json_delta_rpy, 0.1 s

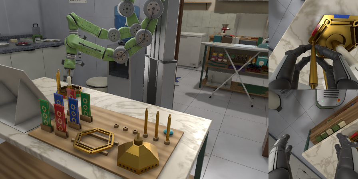R 452 -286 1000, 0 0 -100, 0 100 0, 126, tips 18 -74 147, 18 74 147, -18 74 147, -18 -74 147. L 554 -29 885, 18 -4 -98, 21 98 0, 4, tips 19 10 145, 18 -10 146, -18 -5 145, -18 4 145. Base. Camera 715 1288 1315, -41 -84 -35, -90 43 3

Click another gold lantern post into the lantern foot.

{"left": {"grip": 0.00}}
